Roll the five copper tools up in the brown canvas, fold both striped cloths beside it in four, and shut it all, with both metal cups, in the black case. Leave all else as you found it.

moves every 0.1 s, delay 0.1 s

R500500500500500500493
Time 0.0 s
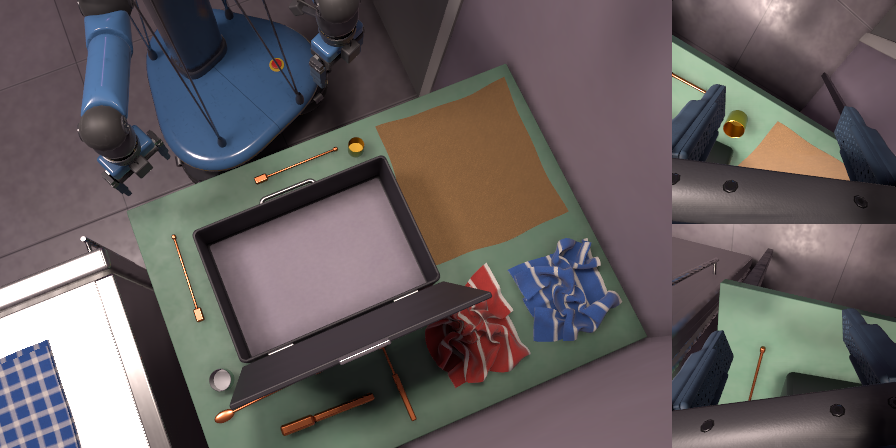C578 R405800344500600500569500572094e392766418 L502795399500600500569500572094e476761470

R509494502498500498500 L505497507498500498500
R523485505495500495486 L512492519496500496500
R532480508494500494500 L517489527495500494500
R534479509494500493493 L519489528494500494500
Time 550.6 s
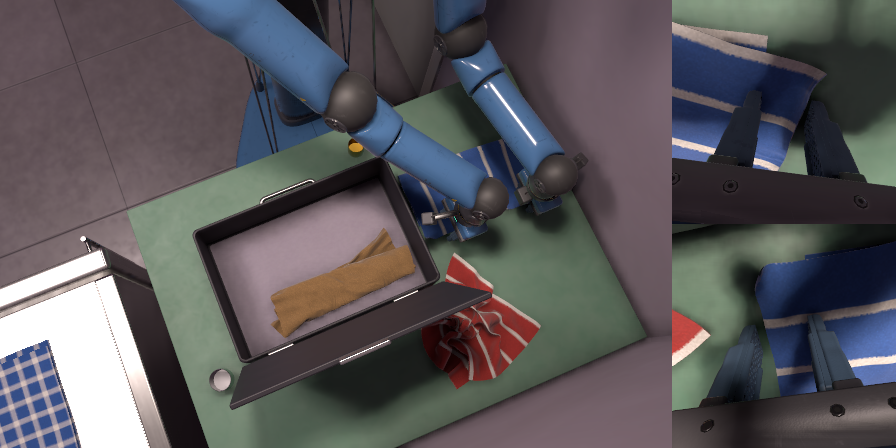C578 R562833322487599500462495592039e506739354 L607833338508599508539505408039e560766400

R499502503 L499502503
R499502503500500500494 L499502503500500500495
R498502504 L498502504
R498502504500500500496 L498502504500500500496
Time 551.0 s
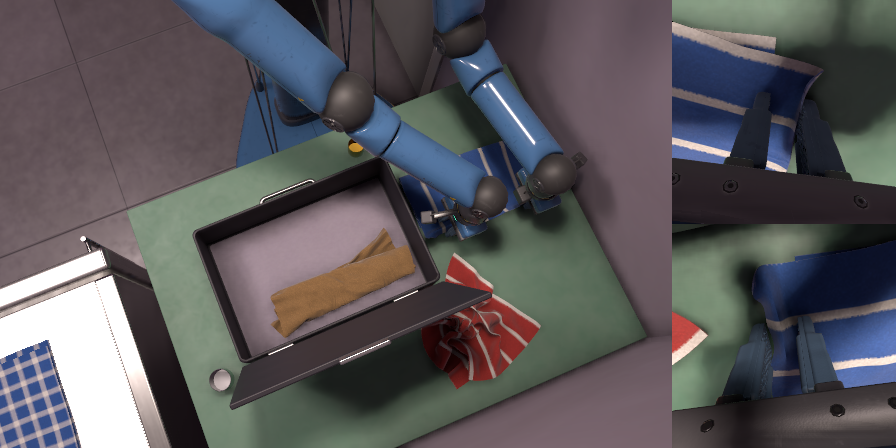C578 R562833323487599500462495592025e504741355 L606833339508599509539505408025e559766401

R498501504 L499502504
R498501503500500500496 L499502503500500500496
R499502502 L499502503
R499502502500500501496 L499502503500500500496
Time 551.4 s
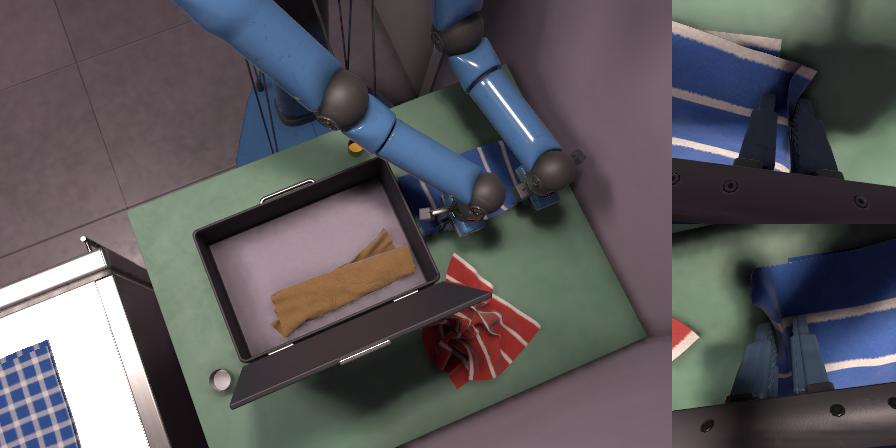C578 R562833324487599500462495592017e503743356 L606833340508599509539505408017e559766402

R498501503 L499502503
R498501503500500500494 L499502503501500500493
R498501504500500500494 L499502505501500500493
R498501505500500500495 L498502505
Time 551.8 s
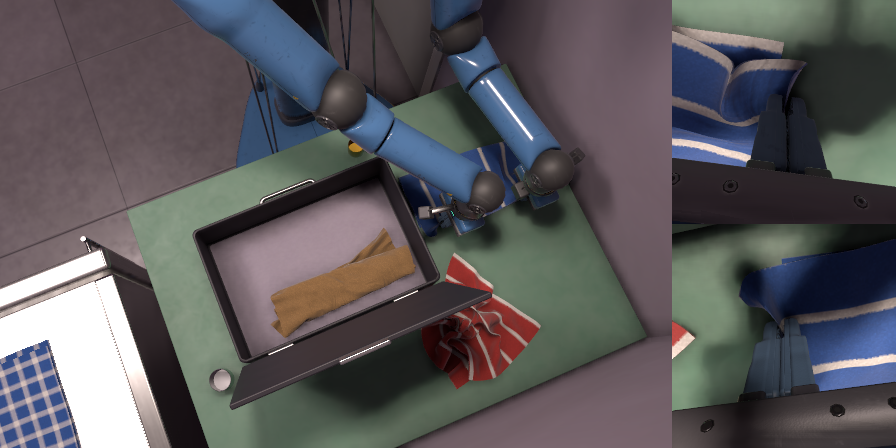C578 R561832326487599500462495592004e502744357 L605833341508599509539506408006e558767403

L498501504
hold
L500502501
hold
hold
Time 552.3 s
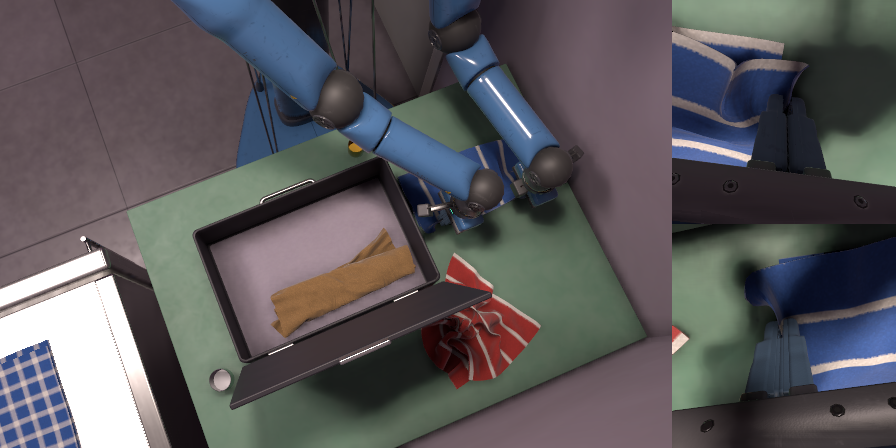C578 R561832326487599500462495592003e501745358 L605833342508599509539506408005e558767404

R499496501 L500496502
R498491503 L499491503
R498488503 L499488504500500500495
R498487503 L499487504
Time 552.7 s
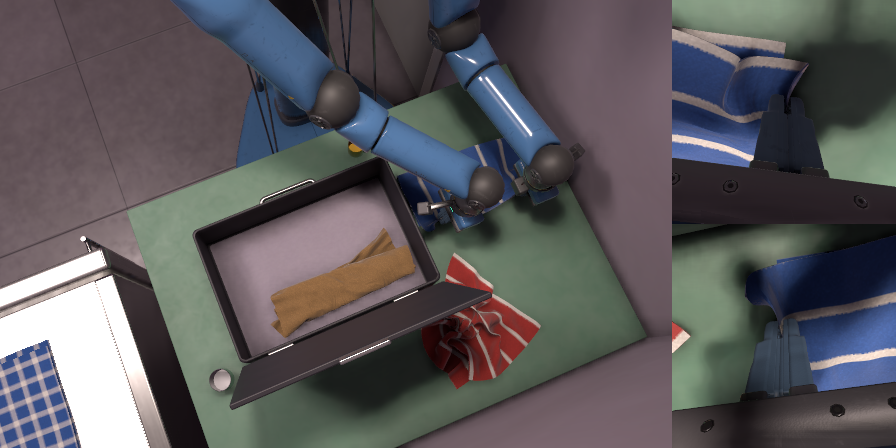C578 R560829327487599500462495592003e498748360 L605829343508599510539506408003e557767405

R498487504 L499487505
R497488506 L498488506
R497489507 L498489506
R496489507 L498489507
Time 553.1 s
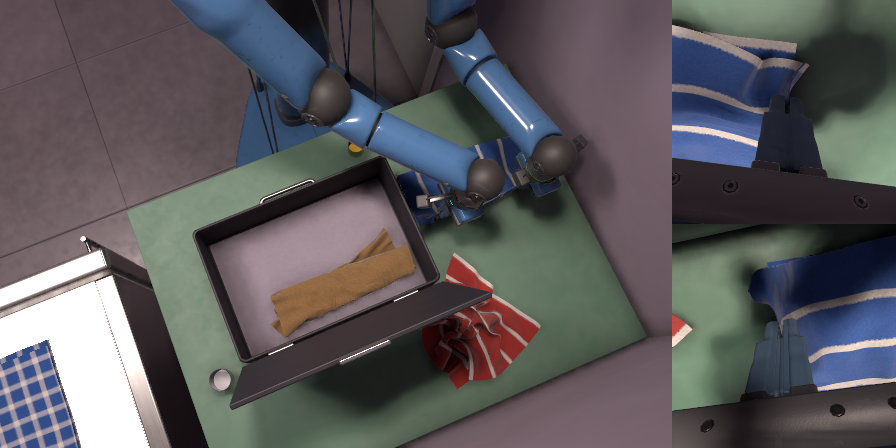C578 R559824330487599500462495592003e495751362 L604824346508599509539506408002e556768407

R497489506 L498489507
R497490506 L498490506
R498494504 L499494504
hold
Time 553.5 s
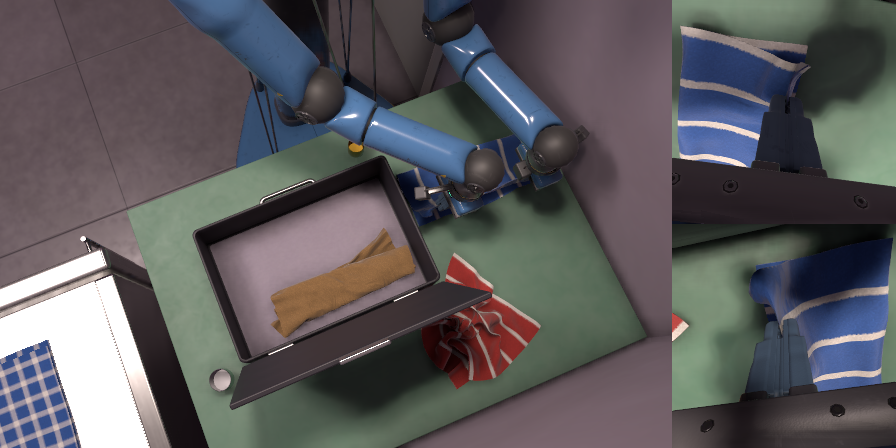C578 R558820332487599500462495592003e493754364 L603820348508599509539506408002e555768409

hold
L500500500
hold
hold
R497496506 L497494506499500500500
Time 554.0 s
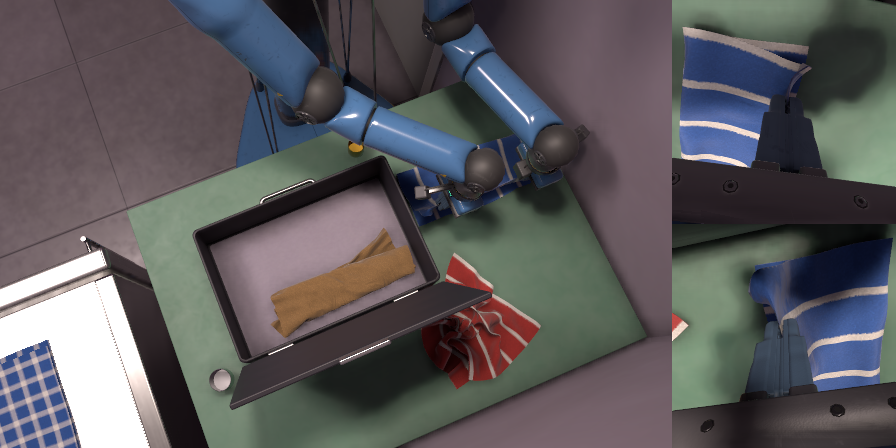C578 R558820332487599500462495592003e493753364 L603820348508599510539506408002e555768409

R495492511499500499500 L496489511498500500500
R494492514499500498500 L495488513498500499500
R495492514499500498500 L495488513
R495492513499500499500 L495488513499500499500
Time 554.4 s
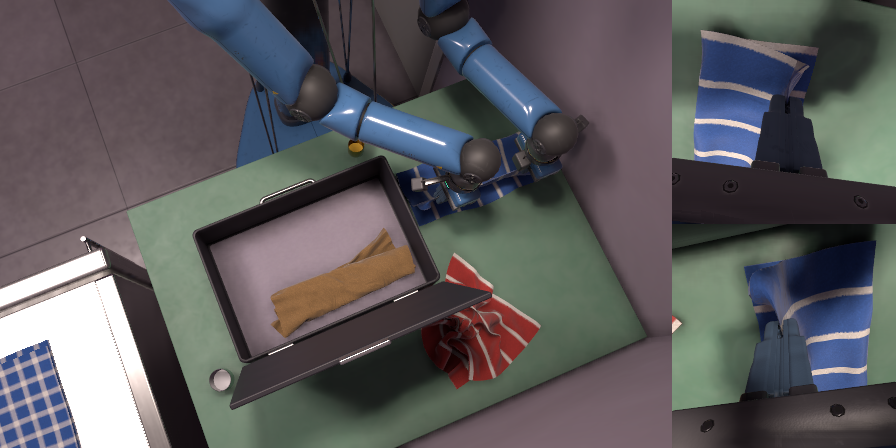C578 R556817337489599499462497592003e488757367 L602816353509599507539503408002e552769414

R495492512499500499500 L495489513
R496492512499500498500 L496489512499500500500
R495492513499500498500 L496489513498500500500
R494493514499500499500 L494490514498500499500
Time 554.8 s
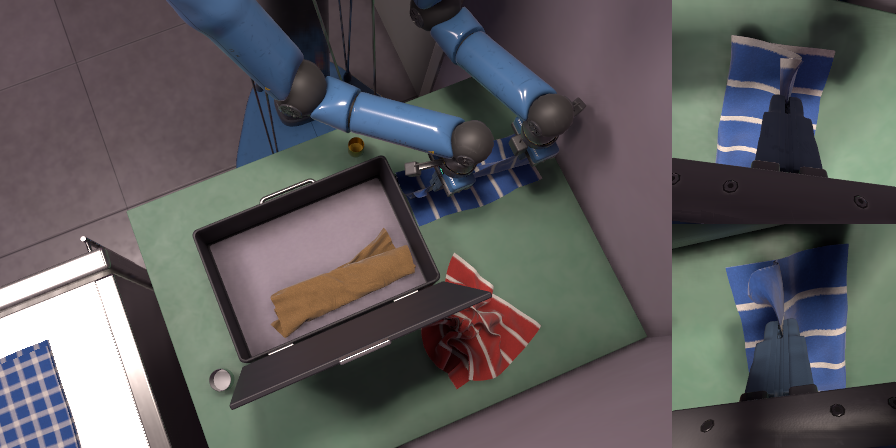C578 R554813342492600497462499592003e483760371 L600811358509599505539501408002e548770420

R494495515499500500500 L493492516
R494495515498500500500 L493493516499500499500
R494495515 L494494516
R494495515499500499500 L494494516499500500500
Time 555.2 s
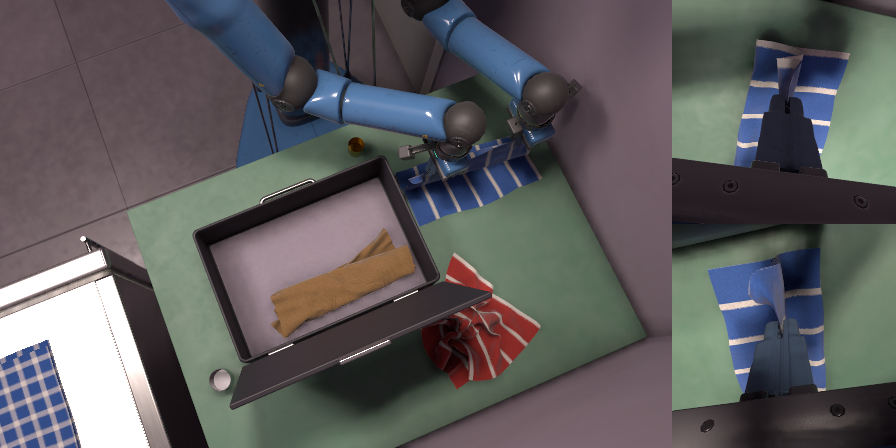C578 R551811349492600495462502592003e479763375 L597807365511599503538498408002e544770426

R494496514499500499500 L494494515498500500500
R496497508 L496496509
L498499503
hold
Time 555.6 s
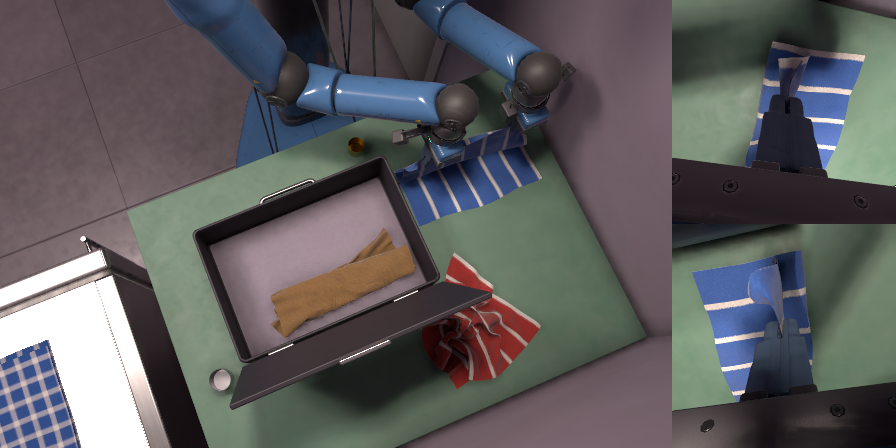C578 R549809354493600494462503592003e477764376 L595805371511599501538496408002e540770430

hold
hold
hold
hold
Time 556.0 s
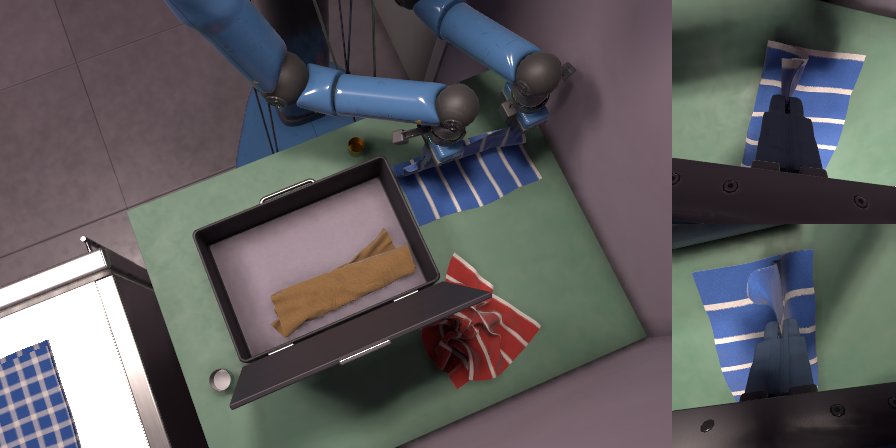C578 R549809353493600494462503592003e477764376 L595805370511599501538497408002e540770430

hold
hold
hold
hold
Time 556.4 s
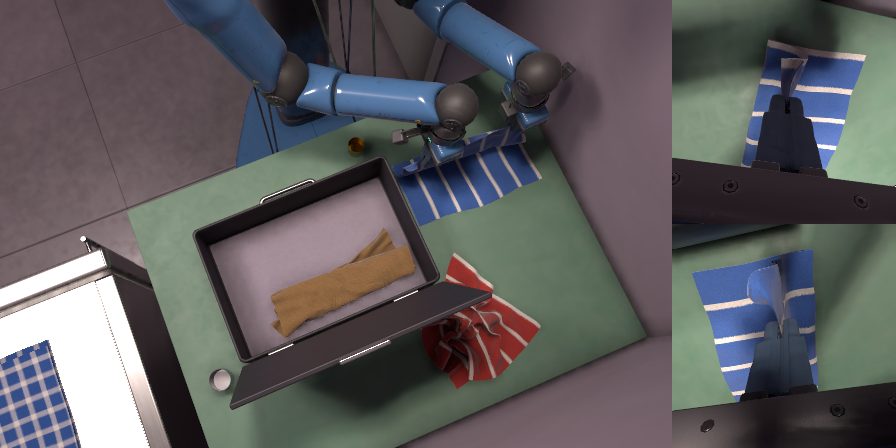C578 R549809353493600494462503592003e477764376 L595805370511599501539497408002e540770430

R499501501 L497502507
R499501503 L494504514501500500500
R498501504501500501500 L493505516
R499501503 L494504514501500500500
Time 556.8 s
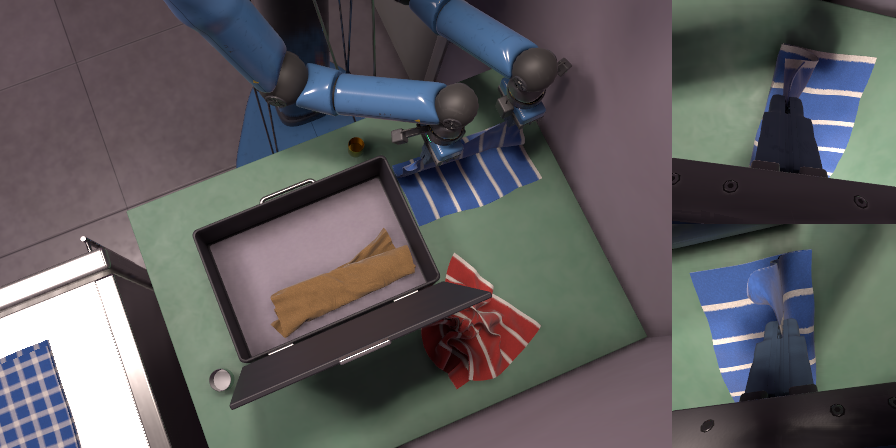C578 R549810354493600495462502592003e477764377 L593807375510599502539498408002e537769433

R501502498501500501500 L499505503
R503503494 L504506492501500500500
R504504491500500502500 L507506487501500501500
R505504491 L507505487501500501500
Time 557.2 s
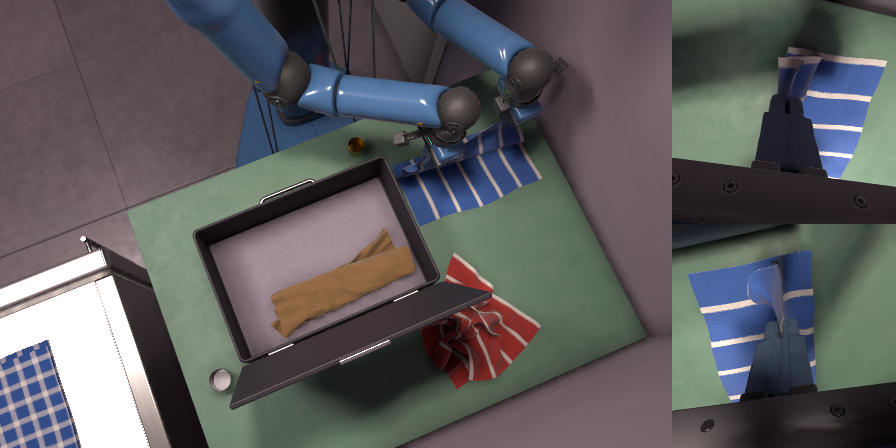C578 R550811352491599495462501592003e479763375 L594809374510599503538499408002e539770432

R505504492500500501500 L506505488
R504504493500500501500 L505505488
R503505492501500501500 L505507489501500500500
R503507491501500501500 L504508489502500501500
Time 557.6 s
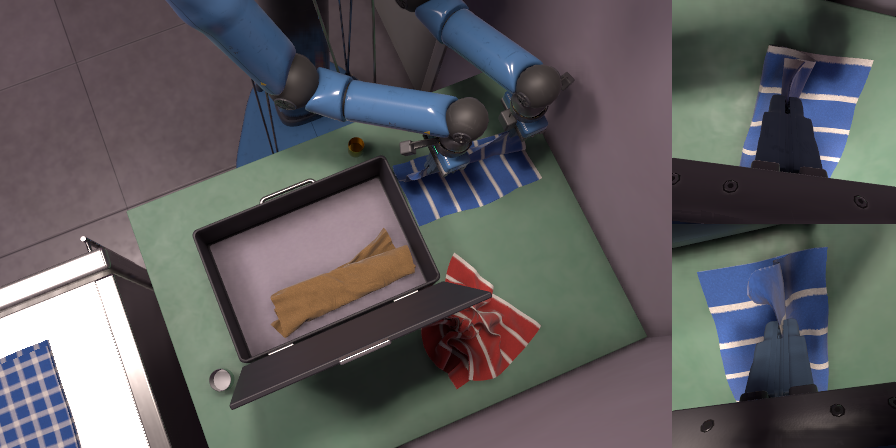C578 R552813349489599496462499592003e482761373 L596812368509599505539501408002e543770427

R504508490502500501500 L504509489502500501500
R504508490502500501500 L505509489502500501500
R504508490502500501500 L505509490502500501500
R504509491502500501500 L504509490
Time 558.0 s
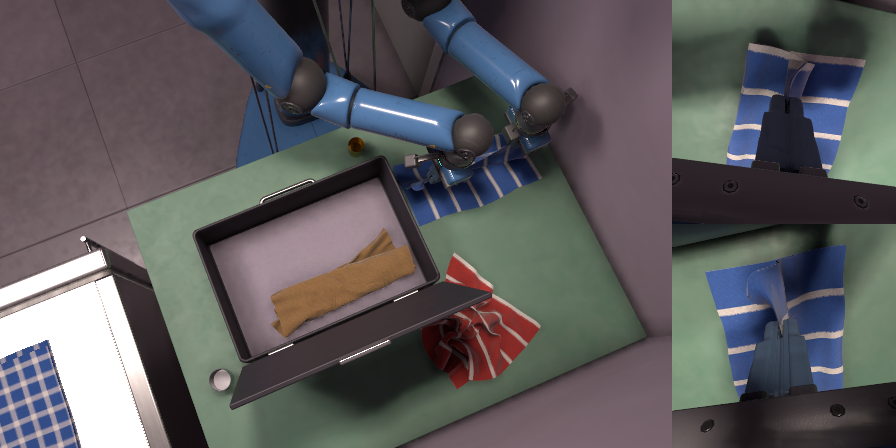C578 R554817344487599499462496592003e486759371 L598816363507599508539505408002e547770422

R504508492 L503510491501500500500
R502509493501500500500 L503510492502500500500
R502509494 L503510493
R503509494501500500500 L503510493501500501500
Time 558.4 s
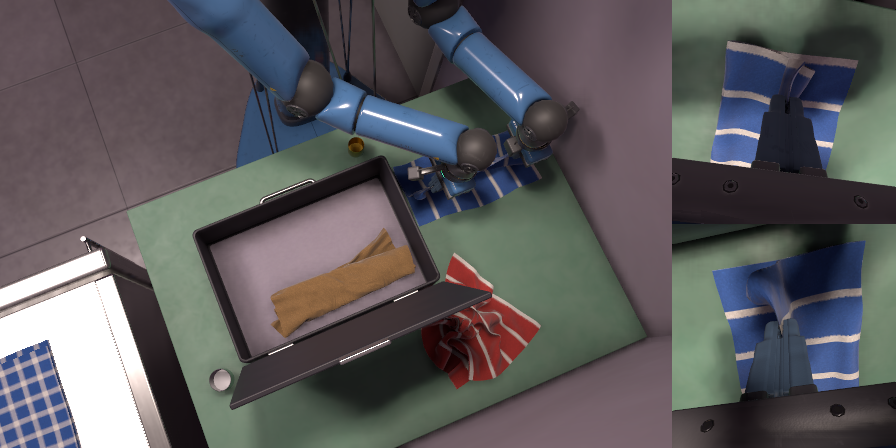C578 R555821341486599501462494592003e488757368 L600821360507599511539507408002e549770418

R503510494502500501500 L502510493501500501500
R503510494 L503510493501500501500
R502510494501500500500 L503511494
R502511495501500500500 L502512495501500500500
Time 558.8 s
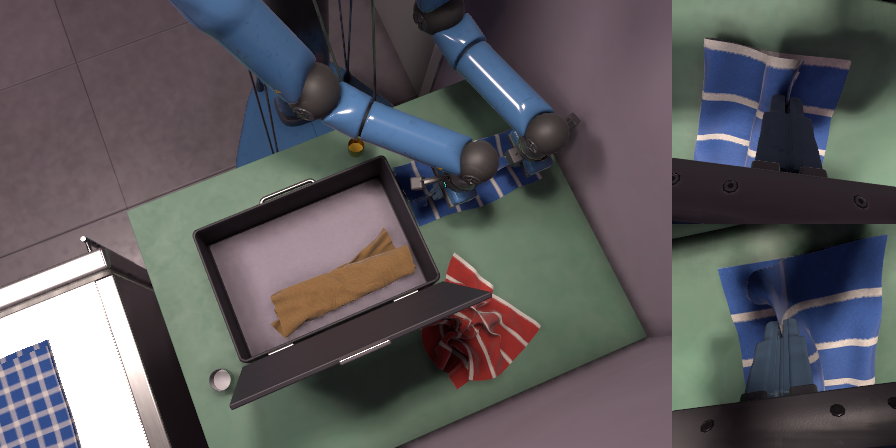C578 R556826338485599504462491592003e492755366 L601826357506599512538509408002e551769415

R502511496501500500500 L501512496
R501510497 L501511496501500500500
R501506498 L501506498
hold
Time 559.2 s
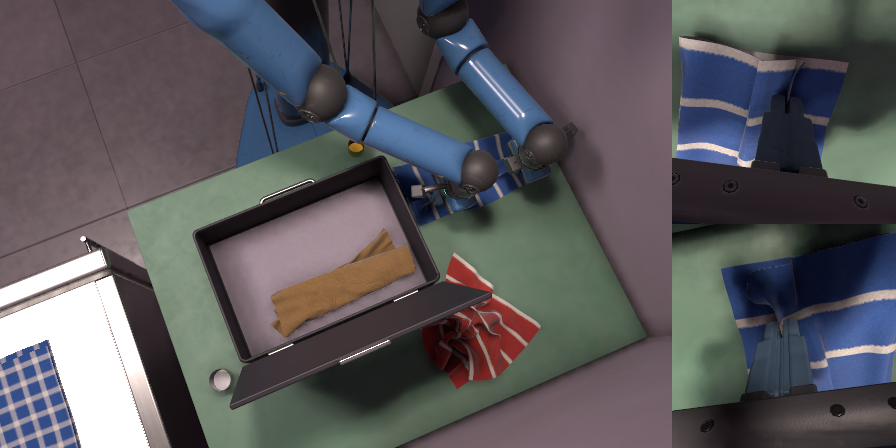C578 R557830337485599505462490592003e494753364 L602831355506599514538511408002e553769413

hold
hold
hold
R500499499501500500500 L501498496
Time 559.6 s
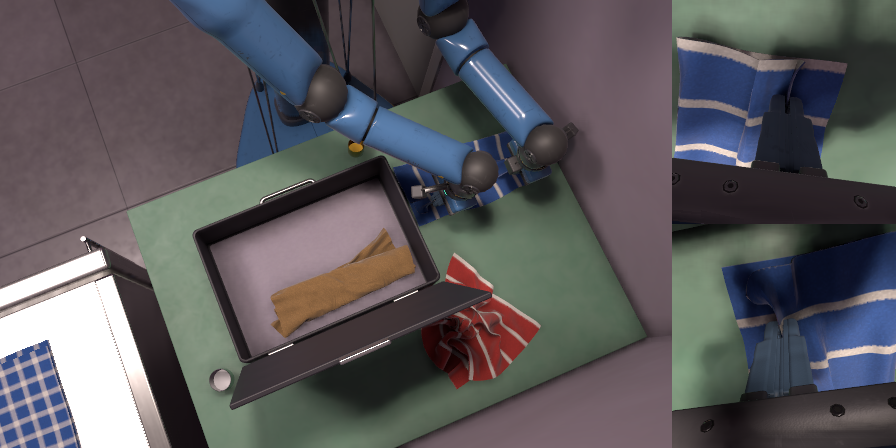C578 R557830337485599504462490592003e494753364 L602830355506599514538510408002e553769413

R501498498 L503497492
R502497497 L503497490
L503497491
R501500498 L503499491
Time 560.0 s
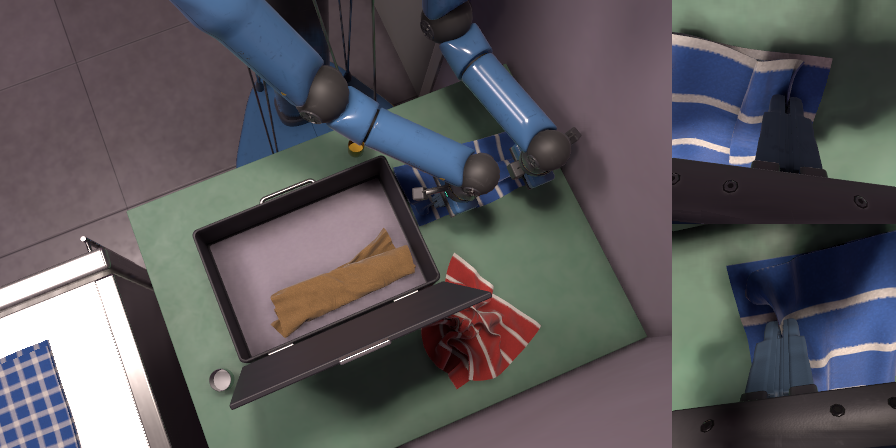C578 R557829336485599505462489592003e495752363 L603829351506599514538511408002e555768409

R501501498 L503501491
R501501498 L504502491
R501501498 L504502492
hold
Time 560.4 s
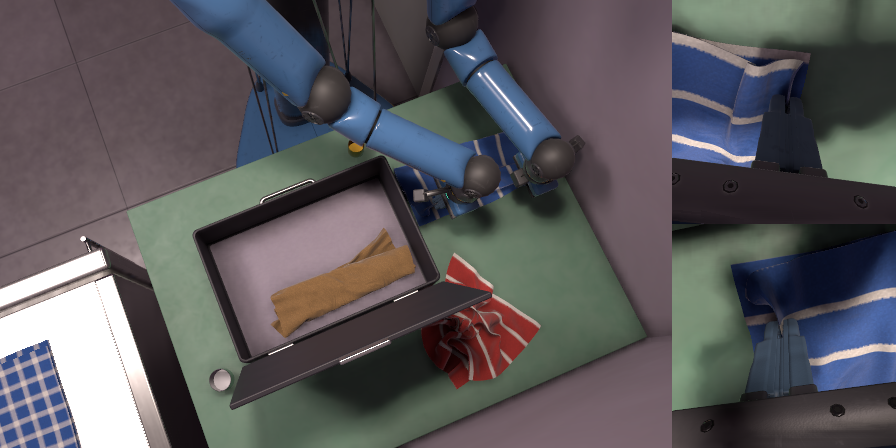C578 R558830335485599505462489592003e496751362 L605830347506599514538511408002e557767406

L500500499
R500500500
hold
hold
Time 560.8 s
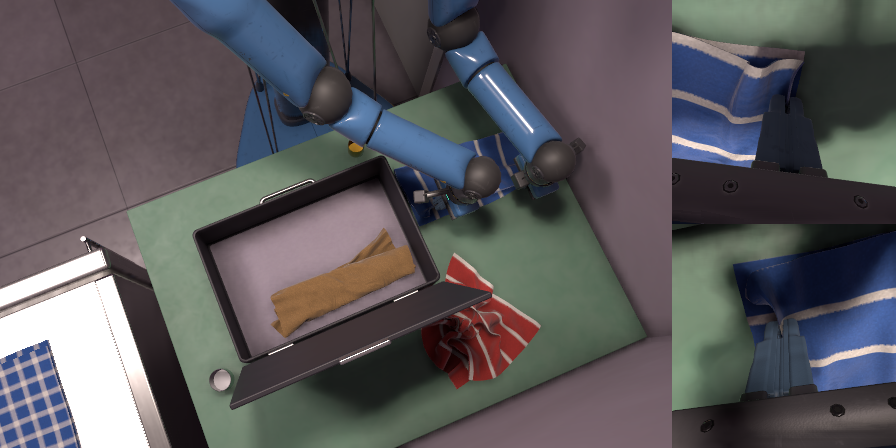C578 R558830335485599505462489592003e496751362 L605830347506599514538510408002e557767406

R501501497497499499510 L502502496498500499511
R503502494495499498519 L504503492495500498520
R503502492497500499500 L504502491
R503501492499501500521 L503502492499500500522
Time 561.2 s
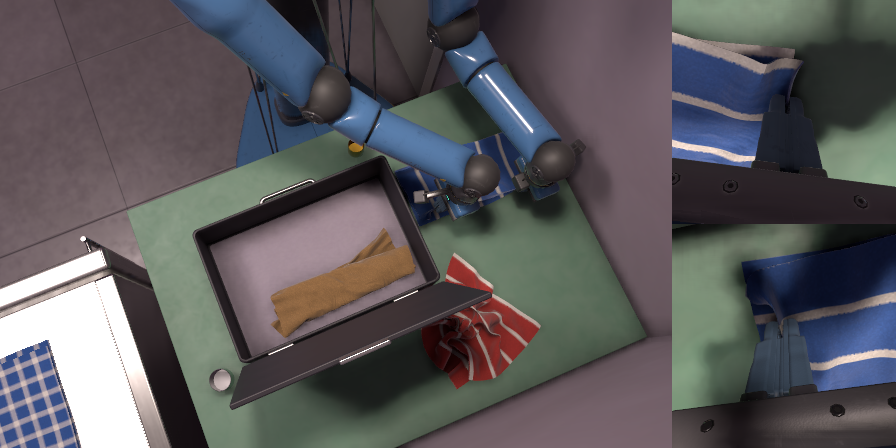C578 R559831332487599501461494592009e496751362 L606831344508599509539506408014e557767405

R503501493 L503501493
R503501494 L502501494
R503500493 L502500495
R503500492 L502500495
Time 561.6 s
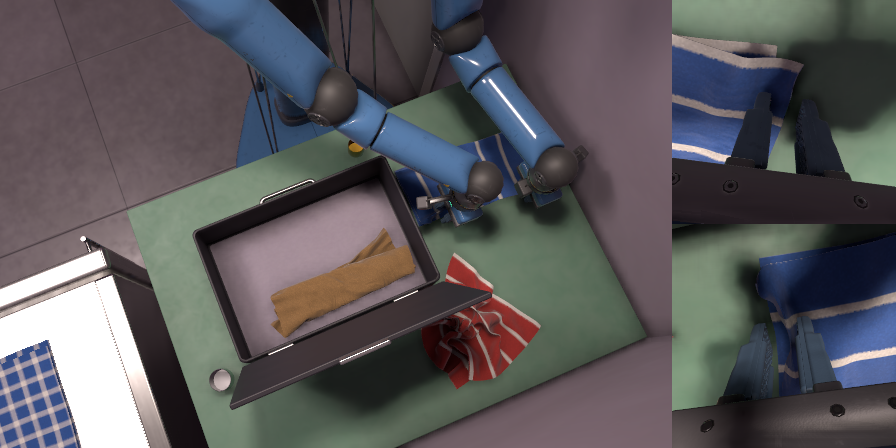C578 R560832329486599501462494592024e499748360 L607832341507599510539506408024e559766403

R503499492 L502500494
R503499492 L502500494
R504500491 L503499494
R504500491 L503499495
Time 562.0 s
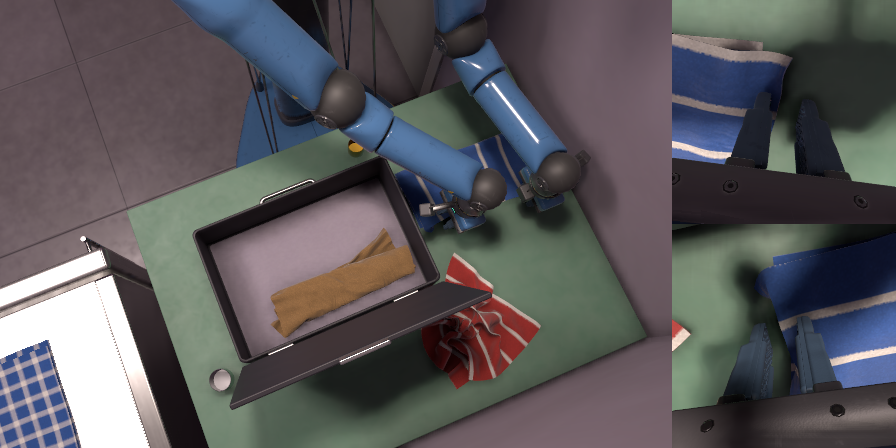C578 R562832325486599501462494592024e503743357 L608832339507599509539506408024e561765400

R504500491 L502500495
R504498492 L501499495
R502490495 L501491496
R501483498 L501482498
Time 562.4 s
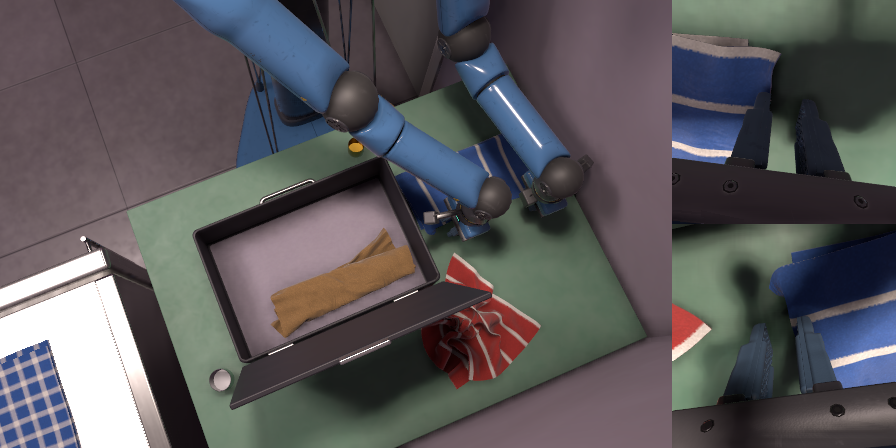C578 R563830322486599501462494592024e506739354 L609830337507599510539506408024e562765398

R500480499 L501478498
R499480499 L500480499
R499488500 L500488500
R500496500 L500496500
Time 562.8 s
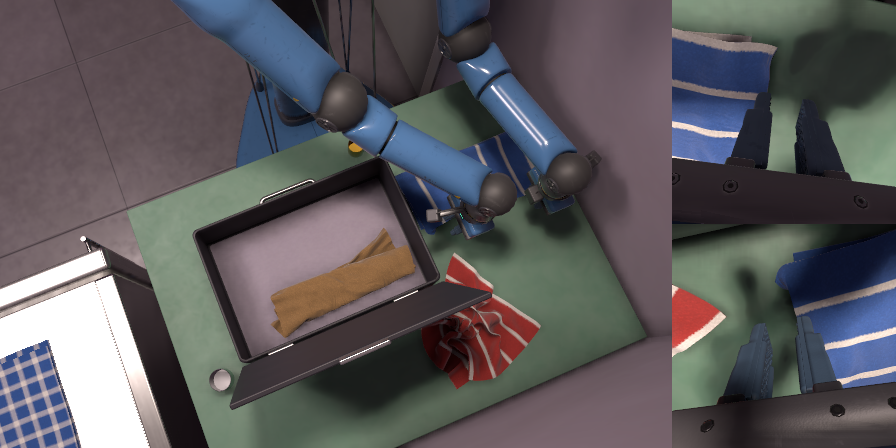C578 R563822322487599500462494592024e502744356 L609822336507599509538506408024e562765398

hold
hold
hold
R500495500e499496501 L500495500e499495501
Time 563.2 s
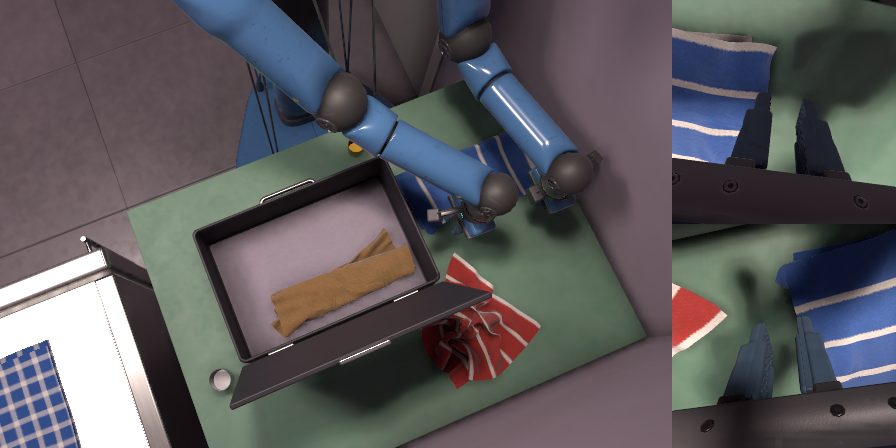C578 R564822321486599501462494592024e502743356 L609822336507599509539506408024e562765398

R500486500e499488501 L500486500e499487501
R499479501e499483501 L500479500e499481501
R499475501e498482501 L499475501e499480501
R500476500e499482501 L499477501e499480501
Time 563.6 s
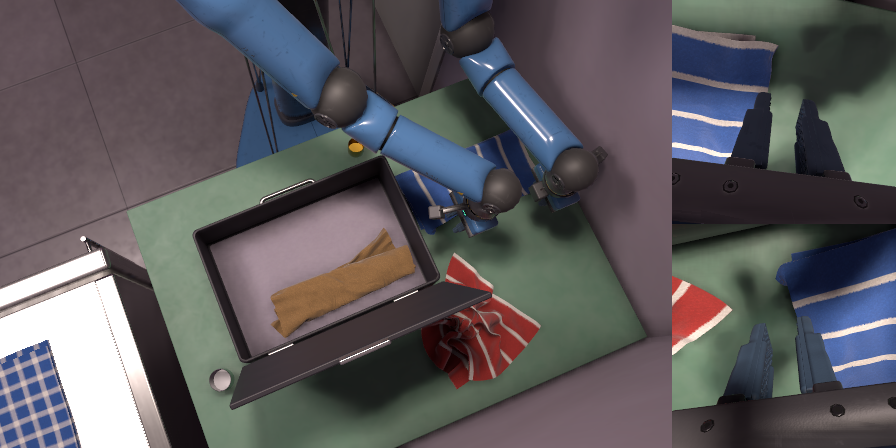C578 R563814322486599501462494592024e502737356 L609814336507599509539506408024e562758398

R500479500e500481500 L500480500e500481500
R500483500e500480500 L500483500e500481500
R500490500e502480499 L500489500e500482501
hold
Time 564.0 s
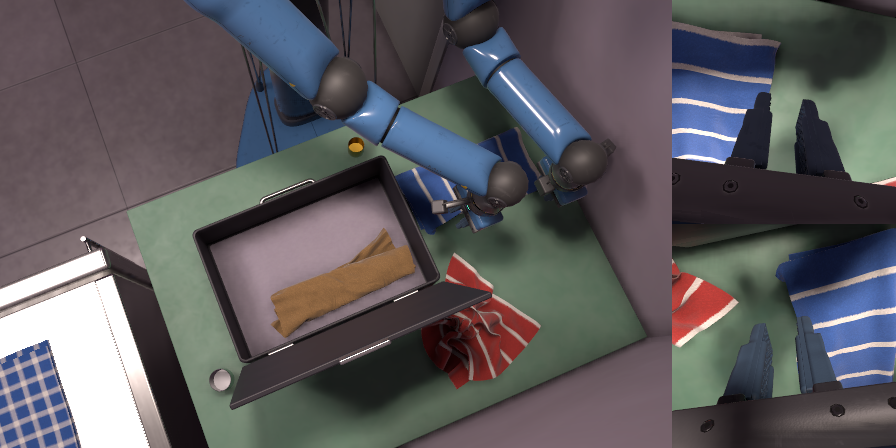C578 R563806322486599501462494592024e502728356 L609807336507599509539506408024e562749398

hold
hold
hold
hold
R494493500498499499500 L497501503498494499503
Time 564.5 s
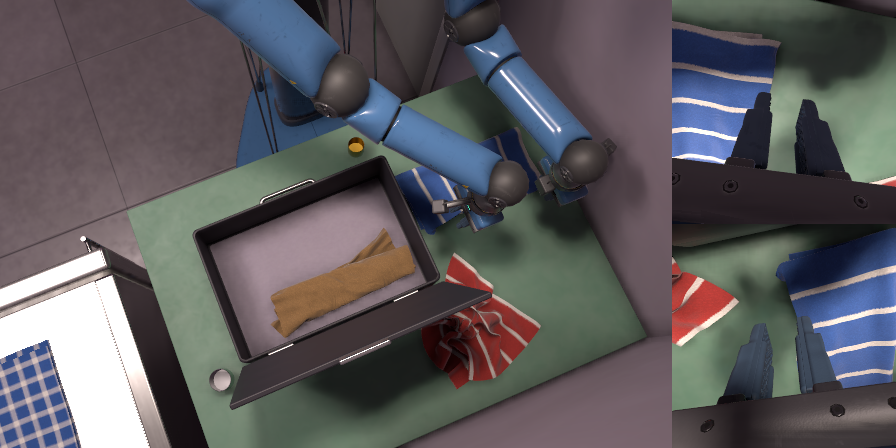C578 R563807322486599501462494592024e502728356 L609807336507599509539506408024e562749398

R488487499496499497503 L493503505497487499506
R485486500495500497500 L492503506497484499500
R484486500496500497504 L492502506497484499510
R485486499496500497500 L492503506497485500500
